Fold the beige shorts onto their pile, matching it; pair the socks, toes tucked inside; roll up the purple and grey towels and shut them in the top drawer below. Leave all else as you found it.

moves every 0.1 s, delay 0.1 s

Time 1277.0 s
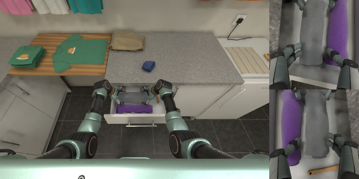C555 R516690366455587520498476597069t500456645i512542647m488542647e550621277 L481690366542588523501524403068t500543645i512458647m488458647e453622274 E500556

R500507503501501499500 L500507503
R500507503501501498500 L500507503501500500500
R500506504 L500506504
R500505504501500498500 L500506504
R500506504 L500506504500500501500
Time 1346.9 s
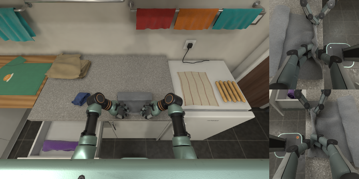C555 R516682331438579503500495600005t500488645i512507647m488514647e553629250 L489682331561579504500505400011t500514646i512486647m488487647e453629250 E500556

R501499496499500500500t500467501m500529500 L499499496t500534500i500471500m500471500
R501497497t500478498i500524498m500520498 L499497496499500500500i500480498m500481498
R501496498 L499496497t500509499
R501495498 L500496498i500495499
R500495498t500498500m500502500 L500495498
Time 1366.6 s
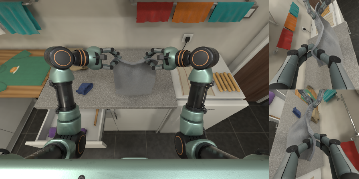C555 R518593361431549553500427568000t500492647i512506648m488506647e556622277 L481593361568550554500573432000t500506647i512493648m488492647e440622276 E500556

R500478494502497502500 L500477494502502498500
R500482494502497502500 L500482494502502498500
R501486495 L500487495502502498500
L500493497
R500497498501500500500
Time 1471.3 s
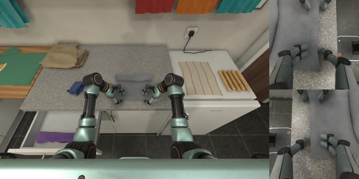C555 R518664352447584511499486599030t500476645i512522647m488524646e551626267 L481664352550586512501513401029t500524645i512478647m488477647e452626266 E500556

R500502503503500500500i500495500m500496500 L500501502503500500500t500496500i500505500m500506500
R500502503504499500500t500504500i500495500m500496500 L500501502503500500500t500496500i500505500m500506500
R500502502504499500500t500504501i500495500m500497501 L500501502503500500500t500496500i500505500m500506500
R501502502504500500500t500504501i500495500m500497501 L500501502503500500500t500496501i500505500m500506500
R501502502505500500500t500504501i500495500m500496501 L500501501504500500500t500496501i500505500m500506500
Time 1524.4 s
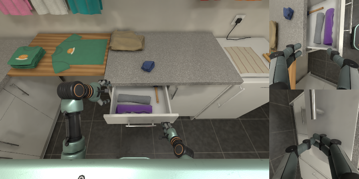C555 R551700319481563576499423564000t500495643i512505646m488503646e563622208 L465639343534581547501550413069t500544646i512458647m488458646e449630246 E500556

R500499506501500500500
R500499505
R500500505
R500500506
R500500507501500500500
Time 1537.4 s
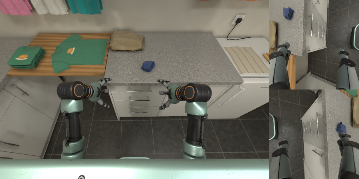C555 R538639342465581547499450586126t500425646i512574647m488574647e555630244 L465639343534581547501550413126t500576646i512426647m488426647e449630246 E500556

R500499499
hold
hold
hold
hold
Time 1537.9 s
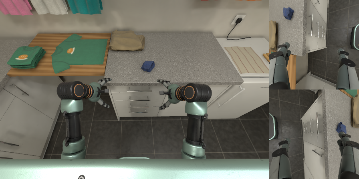C555 R538639342465581547499450586126t500425646i512574647m488574647e555630244 L465639343534581547501550413126t500576646i512426647m488426647e449630246 E500556

done
